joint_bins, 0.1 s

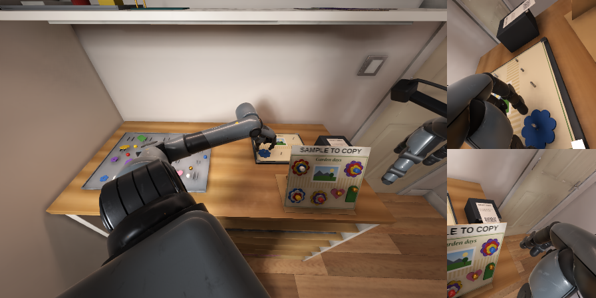R joints 95 50 -57 102 -108 96 -111, 506 13 299, 0 0 -100, 100 0 0, 96, tips 17 -13 122, 29 106 123, 6 107 125, -18 107 121. L joints 3 59 -4 115 55 -65 6, 553 365 44, 3 4 -100, -95 32 -2, 29, tips 17 -15 124, 26 -76 125, 6 -44 75, -13 -40 66. Torso joints 597. Base. Head 54 44. Camera 99 66 535, 42 58 -70, 81 -59 0

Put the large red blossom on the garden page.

128 128 128 128 128 128 128 255 128 128 128 128 128 128 128 128 128 128 128 128 111 128 142 138 124 128 138 75 128 128 128 128 128 128 128 128 128 128 128 128 128 128 128 128 128 128
